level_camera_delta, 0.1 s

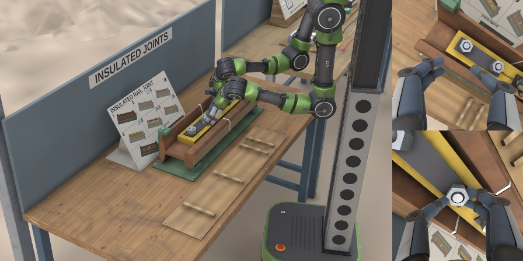R 100 1282 2232, -2 100 0, 38 1 -92, 25, tips 0 -23 144, 12 23 146, -12 17 145. L 51 1208 1993, -50 86 8, 6 -5 100, 49, tips 0 34 145, 12 -33 146, -12 -32 146. Base. Camera 1415, 0 54 84, 100 0 0

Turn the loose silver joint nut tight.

R505499501500502499485t500526488i500478492m500484494 L501500500500500500501t500500500i500500500m500500500 B500500500
